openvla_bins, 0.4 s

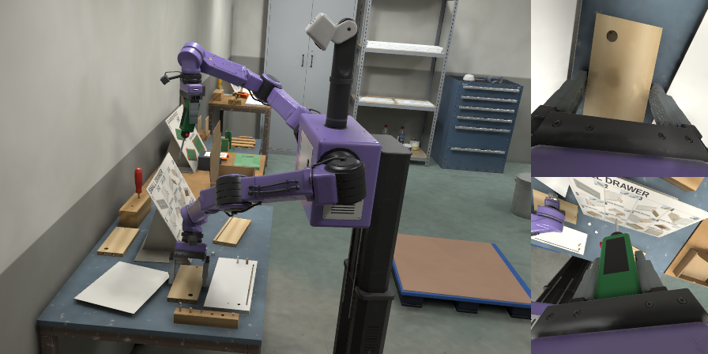R -258 -201 1763, -6 94 32, -46 -32 83, 46. L -244 327 1611, -8 99 -10, -100 -8 2, 94. Base. Camera 878, 7 -94 -33

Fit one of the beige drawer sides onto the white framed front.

128 128 128 128 128 128 98 129 129 128 128 128 128 216 128 128 128
